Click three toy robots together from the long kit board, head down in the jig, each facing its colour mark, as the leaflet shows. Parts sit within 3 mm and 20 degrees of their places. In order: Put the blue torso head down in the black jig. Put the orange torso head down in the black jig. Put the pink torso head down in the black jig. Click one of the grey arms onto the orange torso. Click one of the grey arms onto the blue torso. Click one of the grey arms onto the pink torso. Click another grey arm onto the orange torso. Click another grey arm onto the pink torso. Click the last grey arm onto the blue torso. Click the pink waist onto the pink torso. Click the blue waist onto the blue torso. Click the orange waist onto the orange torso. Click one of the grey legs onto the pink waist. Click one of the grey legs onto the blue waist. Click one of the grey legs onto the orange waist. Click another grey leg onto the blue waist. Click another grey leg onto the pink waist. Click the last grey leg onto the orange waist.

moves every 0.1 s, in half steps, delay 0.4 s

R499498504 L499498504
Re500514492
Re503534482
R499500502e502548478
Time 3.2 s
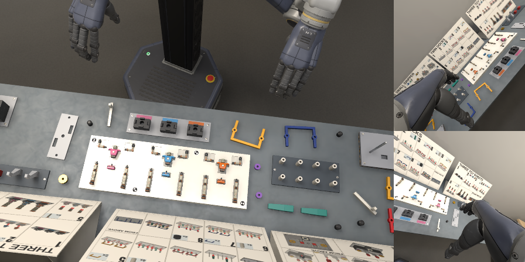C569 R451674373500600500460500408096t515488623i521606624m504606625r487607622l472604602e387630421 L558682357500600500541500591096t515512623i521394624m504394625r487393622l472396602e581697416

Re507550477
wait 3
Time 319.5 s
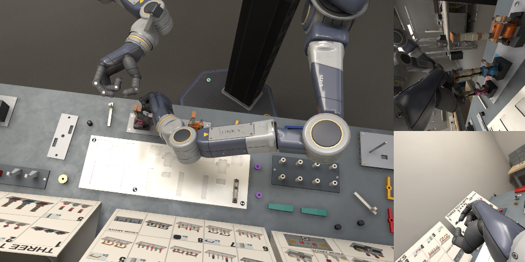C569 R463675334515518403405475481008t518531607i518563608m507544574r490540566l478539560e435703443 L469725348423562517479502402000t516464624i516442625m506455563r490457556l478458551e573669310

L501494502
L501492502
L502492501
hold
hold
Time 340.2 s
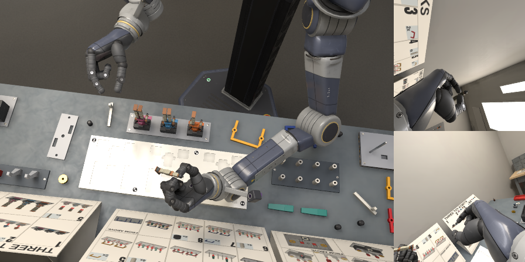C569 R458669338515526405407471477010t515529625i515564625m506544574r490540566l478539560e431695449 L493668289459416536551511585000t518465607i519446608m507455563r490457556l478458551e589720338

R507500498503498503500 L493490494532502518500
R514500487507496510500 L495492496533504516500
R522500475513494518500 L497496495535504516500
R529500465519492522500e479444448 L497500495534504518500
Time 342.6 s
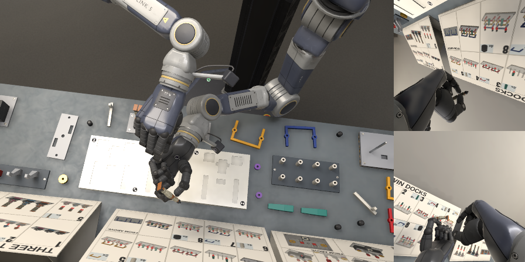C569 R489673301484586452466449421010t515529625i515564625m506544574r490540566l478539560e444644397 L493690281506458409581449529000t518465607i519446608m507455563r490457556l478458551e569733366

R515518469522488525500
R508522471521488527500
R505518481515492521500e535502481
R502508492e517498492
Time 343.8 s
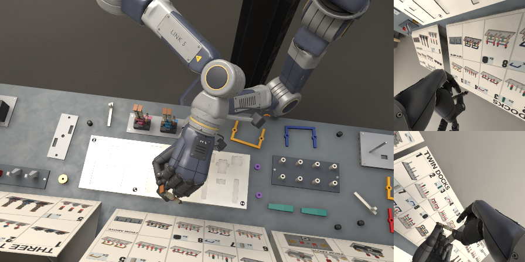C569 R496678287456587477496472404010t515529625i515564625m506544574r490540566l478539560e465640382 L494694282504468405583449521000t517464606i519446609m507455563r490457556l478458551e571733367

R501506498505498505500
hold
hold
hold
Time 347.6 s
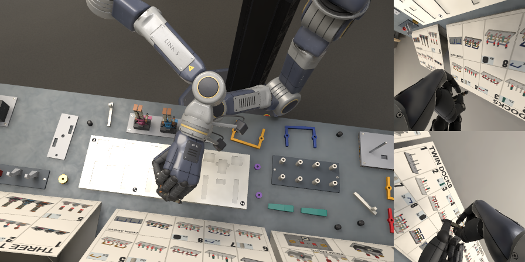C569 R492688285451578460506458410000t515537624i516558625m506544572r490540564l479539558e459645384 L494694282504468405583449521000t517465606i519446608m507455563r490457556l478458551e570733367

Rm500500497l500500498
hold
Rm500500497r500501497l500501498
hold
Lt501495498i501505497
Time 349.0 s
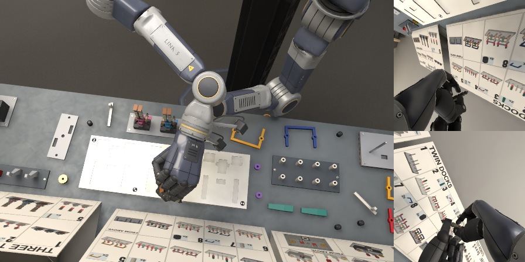C569 R492688285451578460506458410000t515537624i516558625m507545562r490542556l478542551e459645384 L494695282504468405583449521003t517468606i518443609m507455563r490457556l478458551e571733367

Ll501501504
Lm500500502l500499503
Lm500500501r500500502l501500502
L500500506m500500501l500500501
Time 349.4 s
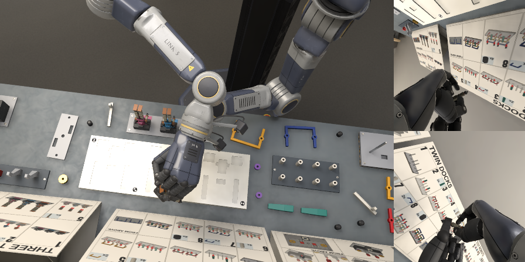C569 R492688285451578460506458410000t515537624i516558625m507545562r490542556l478542551e459645384 L494694282504468405583449521008t517469606i518437608m506456570r490459561l478461555e570733367

L500502508r500501501
L499504516r500501501
L500504523
L500506529
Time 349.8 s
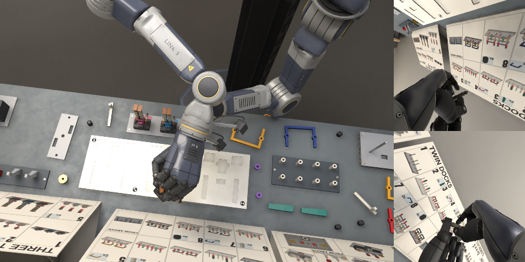C569 R492688285451578460506458410000t515537624i516558625m507545562r490542556l478542551e459645384 L494694282504468405583449521008t517469606i518436608m506457573r490459565l479461559e570733367

L499508533
L499506527
L498506520
hold
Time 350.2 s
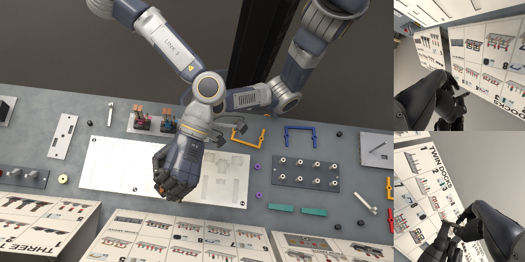C569 R492688285451578460506458410000t515537624i516558625m507545562r490542556l478542551e459645384 L494696285504468405583449521008t517469606i518436608m506457574r490460566l478461560e571734369

hold
L501498502
Rt503513496i502488496r500501500
L503498503498500499500
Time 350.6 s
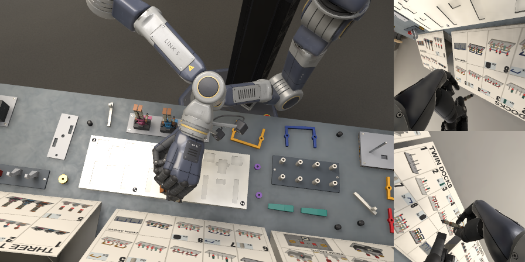C569 R492688285451578460506458410000t515537624i516558625m507545562r490542556l478542551e459645384 L493698290504468405583449521008t517469606i518436608m506457574r490460566l478461560e573734371

L519494505493496496500
L537492510486490490500
L552490513479484486500
L561488513476482483500
L559486511474482480500
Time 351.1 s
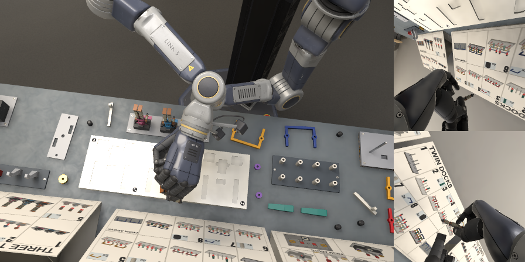C569 R492688285451578460506458410000t516537624i516558625m507545562r490543556l478542551e459645384 L494697290504466406583449522008t517469606i518436608m506457574r490460566l478461560e573735372

L556486508475482478500
R499498502 L551484504475482478500
L545484502475482478500
L542482499475482478500
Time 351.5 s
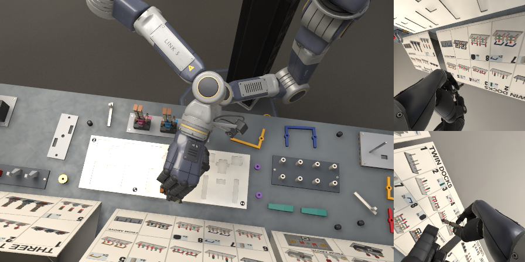C569 R492688285451578460506458410000t516537624i516558625m507545562r490543556l478542551e459645384 L506695293509452413573444539008t517469606i518436608m506457574r490460566l478461560e579736378

L538482496475482478500
L535480493477480477500
L529476492477482477500
L526474489477482477500
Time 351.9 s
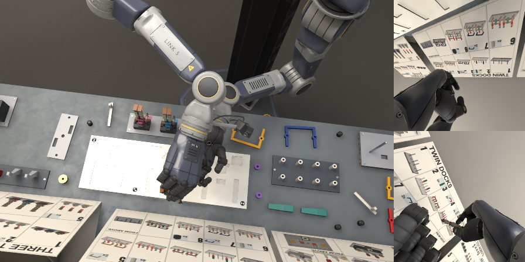C569 R492688285451578460506458410000t516537624i516558625m507545562r490543556l478542551e459645384 L517690294511434425557443559008t517469606i518436608m506457574r490460566l478461560e584736384

L525474486478482475500
L521470485478482475500
L520466483478482475500
L518464480480482476500
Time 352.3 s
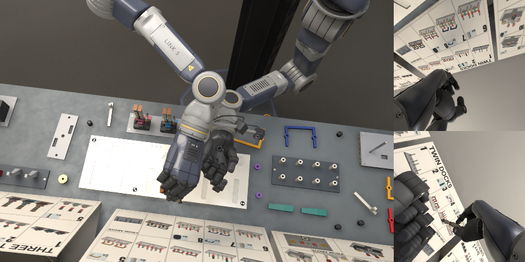C569 R492688285451578460506458410000t516537624i516558625m507545562r490543556l478542551e459645384 L524685292507421439538446575008t517469606i518436608m506457574r490460566l478461560e586736386

L514464479480482476500
L515460477480480476500
L513456475480480476500
L512452472480480474500
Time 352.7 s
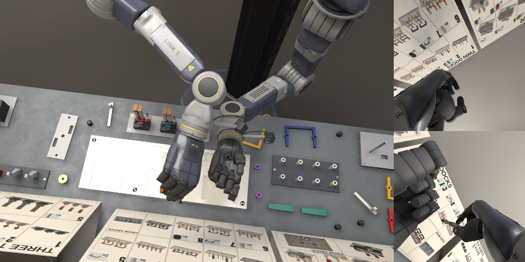C569 R492688285451578460506458410000t516537624i516558625m507545562r490543556l478542551e459645384 L528678288498411454517454587008t517469606i518436608m506457574r490460566l478461560e584736385

L512452472482480474500
L512448474482480474500
L512444472482480476500
L513442470484480477500
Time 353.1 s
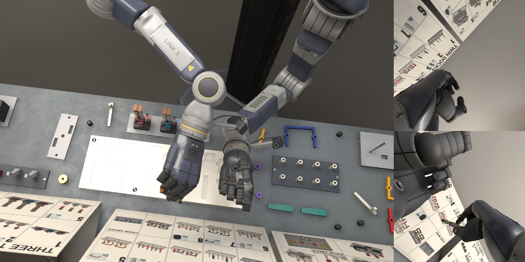C569 R492688285451578460506458410000t516537624i516558625m507545562r490543556l478542551e459645384 L531669283487406467496467594008t517469606i518436608m506457574r490460566l478461560e581736379

L515442471484478475500
L514440473484478475500
R498500506500498500500 L516436473484478475500
R493506519502490501500 L518436474486476475500
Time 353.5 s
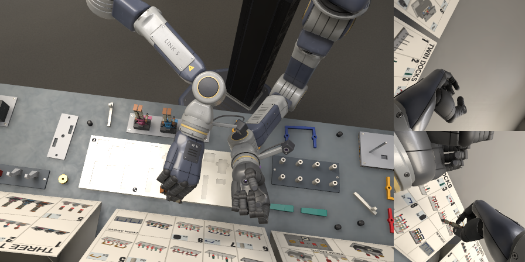C569 R492688285451578460506458410000t516537624i516558625m507545562r490543556l478542551e459645384 L533658276474406477476483596008t517469606i518436608m506457574r490460566l478461560e577735371

R484514535502482499500 L519436476486476475500
R479522550505474497500 L518434480487476473500
R484528558509468498500e436492557 L518432480489476474500
R497528555513466498500 L522434481488476476500
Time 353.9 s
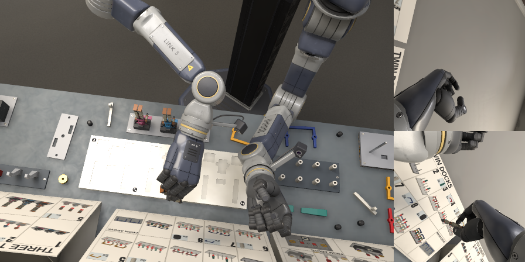C569 R492689285452578460508458410000t516537624i516558625m507545562r490543556l478542551e459645384 L535644270459410482458501591008t517469606i518436608m506457574r490460566l478461560e574732361

R509524550519468499500 L527436485488474476500
R523522542522472502500 L529438487491474474500
R535520537526476505500 L529438487493474475500
R545518534531482507500e531458486 L527440491493474475500
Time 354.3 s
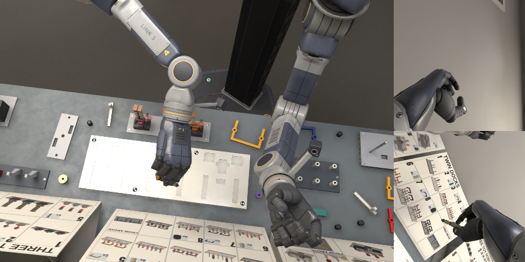C569 R489694295462580455526462411000t516537624i516558625m507545562r490543556l478542551e446645394 L539630264446418482444519581008t517469606i518436608m506457574r490460566l478461560e574727350

R549518531535490508500e543462473 L526442495493476475500
R555518532535500508500e550478462 L527446499493476473500
R560520536534508505500e556490456 L529448502493474473500
R565522541531516507500e563494454 L528450504493474473500
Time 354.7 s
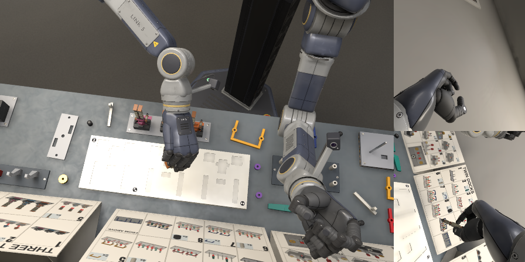C569 R495700304468587463545479413000t516537624i516558625m507545562r490543556l478542551e443640399 L544617260435428476435537566008t517469606i518436608m506457574r490460566l478461560e576721340

R570522547526524510500e574498451 L525452507495474474500
R574522548517528513500e587500450 L524454509495474474500
R574520546509528519500e599502453 L524456511495476474500
R565518541502526523500e597512459 L524458511495474474500
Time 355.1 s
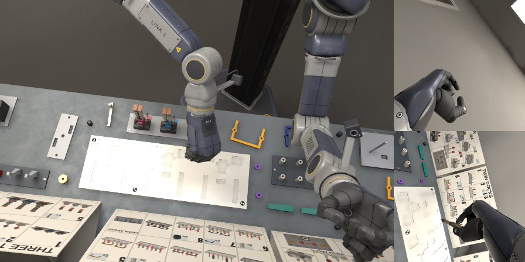C569 R507704312463592487544505410000t516537624i516558625m507545562r490543556l478542551e454634392 L550606259427441466433553551008t517469606i518436608m506457574r490460566l478461560e582715332

R552516538494524527500e587528465 L523460513497474474500
R533514537491520531500e580528473 L518460516497474474500
R517514536491518531500e574526480 L518462516497474474500
R501512534489516532500e562522487 L518462516498474472500
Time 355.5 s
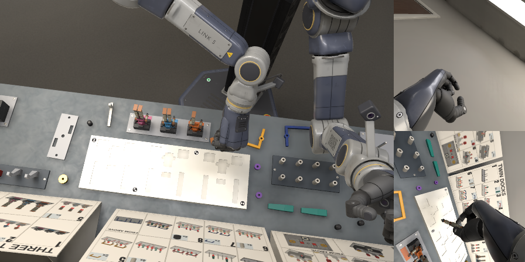C569 R523709323452587506523519405000t516537624i516558625m507545562r490543556l478542551e472633381 L556597259424454453437569536008t517469606i518436608m506457574r490460566l478461560e592708326

R491512533488514534500 L520464518498474472500
R478514533488512534500 L520464518497474474500
R465514536489512532500 L520464518495474476500
R450514536489512532500 L516466517495474476500
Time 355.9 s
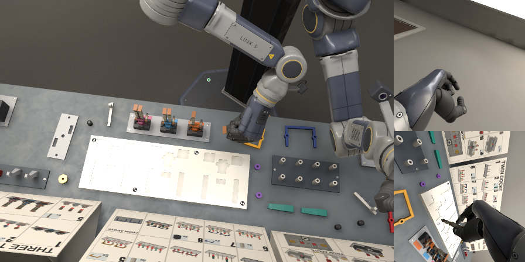C569 R528712330435575510504516401000t516537624i516558625m507545562r490543556l478542551e490638375 L560590261427468439446581522008t517469606i518436608m506457574r490460566l478461560e602699323

R442516535489512532500e516518496 L516466517496472476500
R445514532490510528500e513514498 L516466517496472476500
R455512527494508521500 L517466520496472476500
R473520515497504512500t501512496 L520468518496472476500
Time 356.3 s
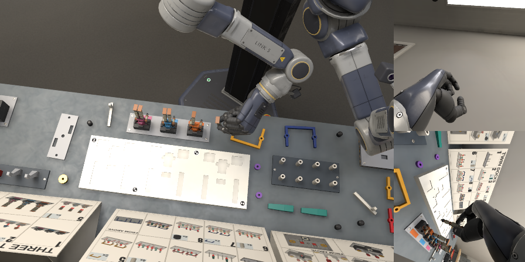C569 R522714337419557511491507401000t516537624i516558625m507545562r490543556l478542551e499642374 L565583263436480426460591510008t517469606i518436608m506457574r490460566l478461560e614689322

R490530507 L519468520495472476500
R497526503 L518468518494470477500
R499516502 L516468517493470479500
R499508502500500500500 L512472516495476482500
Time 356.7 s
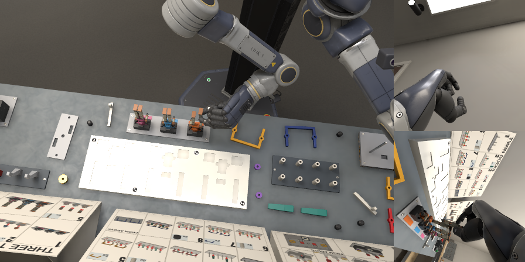C569 R511717343410542513484498401000t516537624i516558625m507545562r490543556l478542551e501646373 L570576266450488414476597501008t517469606i518436608m506457574r490460566l478461560e623678323

R499504504 L511478513496482486500
L505488510498490493500
R499500502
R499500502 L499498504
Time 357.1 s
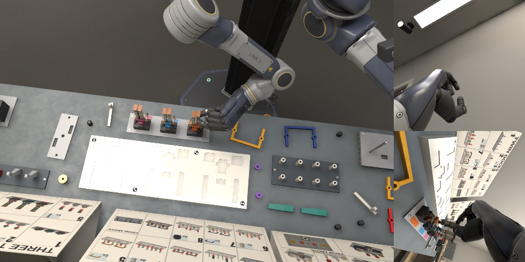C569 R510722343410541514484498401000t516537624i516558625m507545562r490543556l478542551e502650372 L574570268469491405494600493008t517469606i518436608m506457574r490460566l478461560e630667326

hold
hold
hold
hold
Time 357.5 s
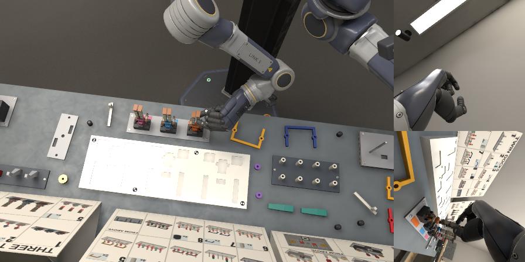C569 R510723343410541513484498401000t516537624i516558625m507545562r490543556l478542551e502650372 L576568269474492404499600492008t517469606i518436608m506457574r490460566l478461560e632662328

hold
L498498506
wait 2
R501500504501494504500
R502502507500490506500
R500504506
R499506504499498502500
R499506502
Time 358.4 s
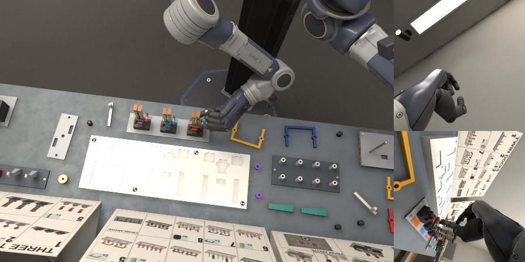C569 R510723343410541513484498401000t516537624i516558625m507545562r490543556l478542551e502650372 L575568269474492404499600492008t517469606i518436608m506457574r490460566l478461560e632662328

R499506502
R499506502
R499506504
R499504504
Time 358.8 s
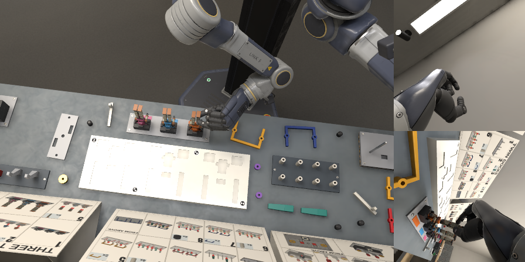C569 R510724344408538509489498401000t516537624i516558625m507545562r490543556l478542551e503651372 L576568269474492404499600492008t517469606i518436608m506457574r490460566l478461560e632662328

R499504504
hold
hold
R499498504
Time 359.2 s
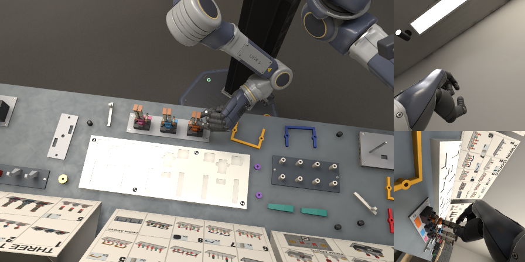C569 R510725343408538509489498401000t515537624i516559625m507545562r490543556l478542551e503652372 L575568269474492404499600492008t517469606i518436608m506457574r490460566l478461560e632662328

R499494504e504492501
R499494504
R499494502
R499494502
hold
